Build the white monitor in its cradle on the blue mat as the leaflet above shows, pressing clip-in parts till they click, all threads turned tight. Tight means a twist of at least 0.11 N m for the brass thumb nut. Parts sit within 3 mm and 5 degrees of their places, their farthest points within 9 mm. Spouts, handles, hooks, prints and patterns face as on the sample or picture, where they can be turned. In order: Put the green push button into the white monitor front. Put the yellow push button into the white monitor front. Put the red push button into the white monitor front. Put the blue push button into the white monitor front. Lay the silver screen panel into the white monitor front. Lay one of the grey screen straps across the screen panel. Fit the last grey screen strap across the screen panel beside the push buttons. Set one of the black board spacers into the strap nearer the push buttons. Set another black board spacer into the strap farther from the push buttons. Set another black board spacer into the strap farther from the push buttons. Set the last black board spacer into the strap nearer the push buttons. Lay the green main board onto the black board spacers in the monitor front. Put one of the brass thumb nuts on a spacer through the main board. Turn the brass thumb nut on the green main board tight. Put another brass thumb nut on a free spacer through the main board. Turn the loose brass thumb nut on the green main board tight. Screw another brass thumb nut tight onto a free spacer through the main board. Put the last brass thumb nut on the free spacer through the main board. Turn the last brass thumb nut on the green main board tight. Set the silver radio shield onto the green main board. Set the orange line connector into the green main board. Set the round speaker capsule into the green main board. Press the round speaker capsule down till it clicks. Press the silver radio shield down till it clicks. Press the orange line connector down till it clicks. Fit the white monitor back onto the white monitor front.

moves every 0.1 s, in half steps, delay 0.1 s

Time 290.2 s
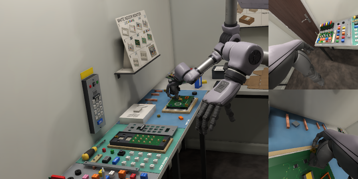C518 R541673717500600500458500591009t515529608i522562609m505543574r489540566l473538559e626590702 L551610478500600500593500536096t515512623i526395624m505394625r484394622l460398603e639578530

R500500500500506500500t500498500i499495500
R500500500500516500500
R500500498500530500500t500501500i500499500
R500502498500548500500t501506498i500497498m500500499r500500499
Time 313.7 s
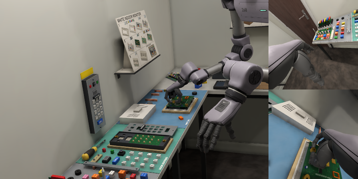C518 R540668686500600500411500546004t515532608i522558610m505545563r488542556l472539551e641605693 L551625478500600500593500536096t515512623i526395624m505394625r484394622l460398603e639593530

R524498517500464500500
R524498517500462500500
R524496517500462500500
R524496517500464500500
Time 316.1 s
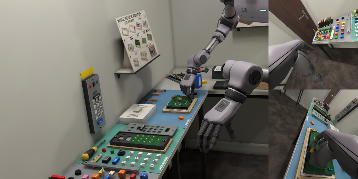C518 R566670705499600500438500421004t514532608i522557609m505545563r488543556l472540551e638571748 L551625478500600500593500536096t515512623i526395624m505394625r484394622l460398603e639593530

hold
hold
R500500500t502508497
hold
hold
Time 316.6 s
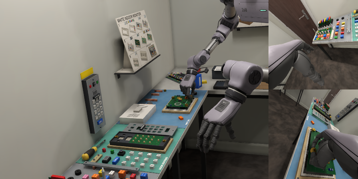C518 R566671705500600500438500422004t514532608i522557609m505545563r488543556l472540551e638571747 L551625478500600500593500536096t515512623i526395624m505394625r484394622l460398603e639593530

R500502498
R498504496
R498508496
R500510498
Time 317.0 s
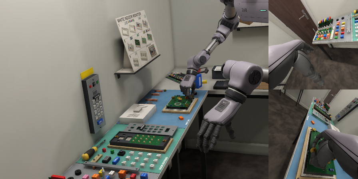C518 R565671704500600500438500422004t514532608i522557609m505545563r488543556l472540551e639573746 L551625478500600500593500536096t515512623i526395624m505394625r484394622l460398603e639593530

hold
R502506500
hold
hold
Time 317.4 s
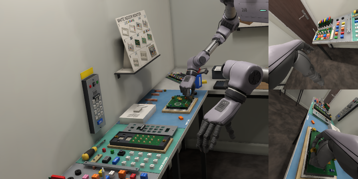C518 R565672704500600500438500422004t514532608i522557609m505545563r488543556l472540551e639573746 L551625478500600500593500536096t515512623i526395624m505394625r484394622l460398603e639593530

R502504502
hold
hold
R500504502
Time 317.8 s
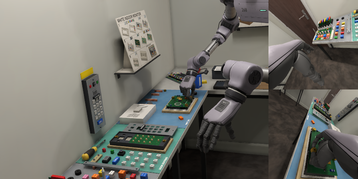C518 R565672704500600500438500422004t514532607i522557609m505545563r488543556l472540551e639573746 L551625478500600500593500536096t515512623i526395624m505394625r484394622l460398603e639593530

hold
R500504500
Rt503507498
R502502498
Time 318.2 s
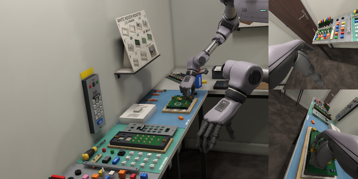C518 R565672704500600500438500422004t514532607i522557609m505545563r488543556l472540551e639574746 L551625478500600500593500536096t515512623i526395624m505394625r484394622l460398603e639593530

hold
R504504500
R504504502
R504504503
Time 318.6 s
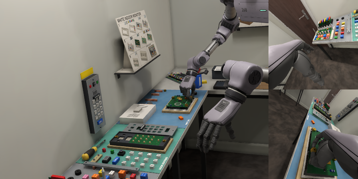C518 R565672704500600500438500422004t515532607i522557609m505545563r488543556l472540551e639574746 L551625478500600500593500536096t515512623i526395624m505394625r484394622l460398603e639593530

hold
R502504504
hold
R498500500
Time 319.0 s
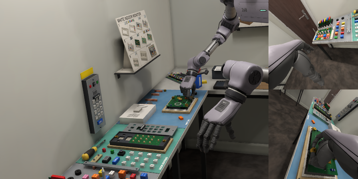C518 R566673705500600500438500422005t515531608i522557608m505545563r488543556l472540551e639573746 L551625478500600500593500536096t515512623i526395624m505394625r484394622l460398603e639593530

hold
R498500498t501509497i499493497
R500500498
hold
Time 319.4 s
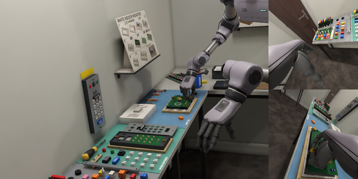C518 R565673705500600500438500422005t515531608i522556609m505545563r488543556l472540551e639574746 L551625478500600500593500536096t515512623i526395624m505394625r484394622l460398603e639593530

hold
R500500500500514500500
R500500500500532500500
R500502500500552500500
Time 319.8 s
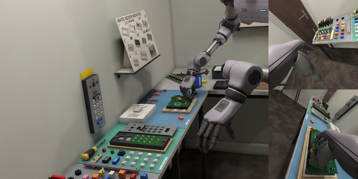C518 R565672705500600500430500429005t515531609i522557609m505545563r488543556l472540551e642575744 L551625478500600500593500536096t515512623i526395624m505394625r484394622l460398603e639593530

R498502502502566500500
R500502500502572500500
R500502500500574500500
R498500502500574502500
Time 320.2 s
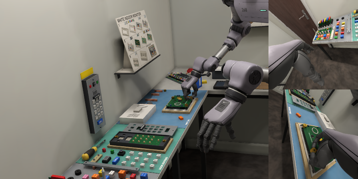C518 R565672705501600500404501471005t515531609i522557609m505545563r488543556l472540551e654581732 L551625478500600500593500536096t515512623i526395624m505394625r484394622l460398603e639593530

R498502500502574502500
R498502500502562502500
R498500500500550500500
R498500500500528500500
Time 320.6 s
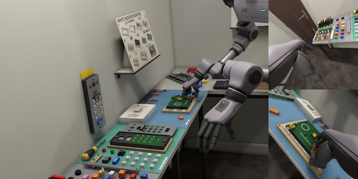C518 R566672705500600500401500516005t514531609i522556609m505545563r488543556l472540551e659587722 L551625478500600500593500536096t515512623i526395624m505394625r484394622l460398603e639593530

R498500500500510500500
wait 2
R498498500
hold
R498498500t503510496
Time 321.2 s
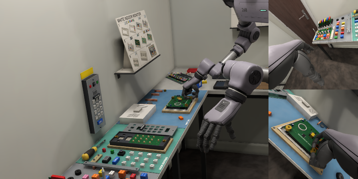C518 R566672706500600500402500521005t514531609i522556609m505545563r488543556l472540551e659587721 L551625478500600500593500536096t515512623i526395624m505394625r484394622l460398603e639593530

hold
hold
R498496498t501505498i500497498
Rt499500500i500499500
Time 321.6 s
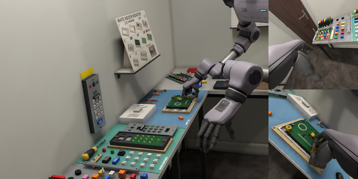C518 R566672706500600500402500520005t515531609i522557609m505545563r488543556l472540551e659587721 L551625478500600500593500536096t515512623i526395624m505394625r484394622l460398603e639593530

Rt500499500i500501500
hold
Rt500500499i500502499
Rt500499499i500502500
Rt500498499i500503500
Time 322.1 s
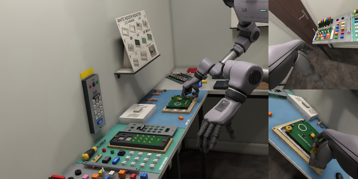C518 R565672705500600500402500520008t514528609i522559609m505545563r488543556l472540551e659587721 L551625478500600500593500536096t515512623i526395624m505394625r484394622l460398603e639593530

Rt501497499
Rt501498500
Rt501501500i500502500m500499503r500499503l500499502
Rt500503500i500502500m500499507r500499505l500499504
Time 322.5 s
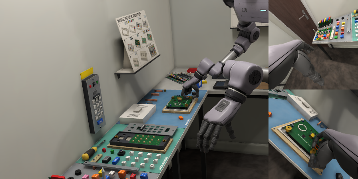C518 R565672705500600500402500520012t515526608i522561609m505544563r488543557l472540551e659587721 L551625478500600500593500536096t515512623i526395624m505394625r484394622l460398603e639593530

Rt500504500m500499508r500499505l500499504
Rm500500506r500499505l500499505
R500500500500496500500t501502500m500500504r500498504l500499504
R498500500500474500500t501502500l500499503
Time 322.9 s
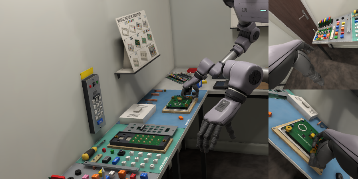C518 R566672705500600500402500519009t515529608i522562609m505543572r489541563l473538557e659587721 L551625478500600500593500536096t515512623i526395624m505394625r484394622l460398603e639593530

R498500502500440500500m500500501
R500498504500420500500
R500498502500416500500t500502500
R500498498500424500500
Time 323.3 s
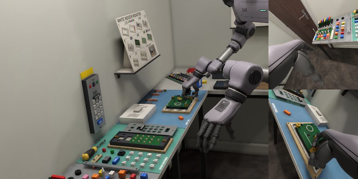C518 R566672706500600501405500469008t516530609i522562609m505543573r489540564l473538558e654581733 L551625478500600500593500536096t515512623i526395624m505394625r484394622l460398603e639593530

R502500496498452500500t499500500
R505502491
R506504479
R505504475500500500500
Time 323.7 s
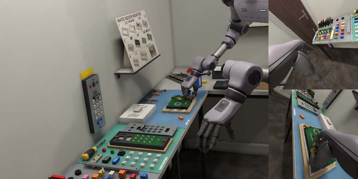C518 R566672704500600500413500450008t515530609i522562609m505543573r489540564l473538558e651579736 L551625478500600500593500536096t515512623i526395624m505394625r484394622l460398603e639593530

R518502498
R529500525
R514500533t501500500m500500501r500500501
R484500522l500500501
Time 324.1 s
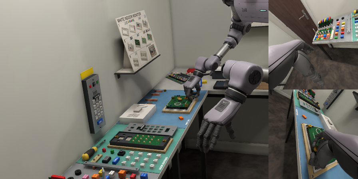C518 R570672706500600500413500450009t515530609i522563609m505543573r489540564l473538558e653576738 L551625478500600500593500536096t515512623i526395624m505394625r484394622l460398603e639593530

R473500525r500500501
R474498537
R475500511
R471502477
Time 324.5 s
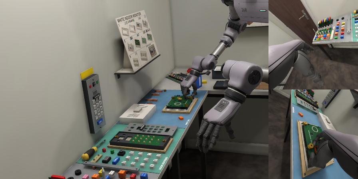C518 R565672710500600500414500450008t516530609i522562609m505543574r489540565l473538559e647576741 L551625478500600500593500536096t515512623i526395624m505394625r484394622l460398603e639593531

R486500467
R514500478
R525500477
R521500469t502502499
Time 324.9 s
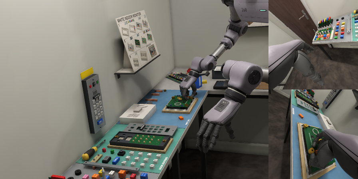C518 R565672704500600500413500450009t514528609i522562609m505543574r489540565l473538559e650579737 L551625478500600500593500536096t515512623i526395624m505394625r484394622l460398603e639593531

R525500491
R531500522
R512500533
R485500524r500500501
